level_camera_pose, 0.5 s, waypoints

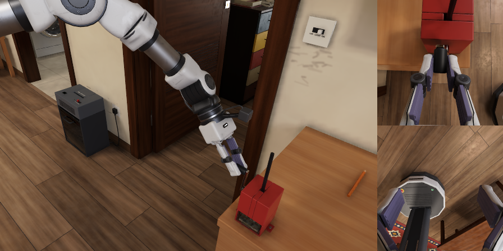R 110 383 -58, 0 100 0, 7 0 -100, 96. L 145 462 511, 49 77 -41, -65 2 -76, 18. Camera 583, 3 56 83, 100 -5 0
R528596236500600500507500400096 L536616378549577459435502424018

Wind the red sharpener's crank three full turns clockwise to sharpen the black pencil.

L528633368548577458434500425009
